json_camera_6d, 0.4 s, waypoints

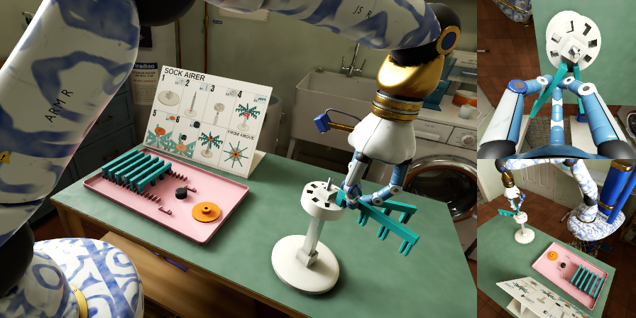R 204 67 456, -10 87 49, 81 -21 54, 4, tips 0 -15 146, 5 5 146, -6 5 143. Camera 514, 8 -85 -53
{"arm": {"position": [0.204, 0.067, 0.456], "rotation": [-0.574, -0.448, 0.686, 0.813, -0.211, 0.543], "gripper": 0.004, "thumb": [0.000, -0.015, 0.146], "index": [0.005, 0.005, 0.146], "middle": [-0.006, 0.005, 0.143]}}

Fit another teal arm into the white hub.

{"arm": {"position": [0.203, 0.079, 0.463], "rotation": [-0.580, -0.466, 0.669, 0.806, -0.204, 0.556], "gripper": 0.012, "thumb": [-0.001, 0.008, 0.133], "index": [-0.013, -0.015, 0.129], "middle": [0.012, -0.007, 0.128]}}
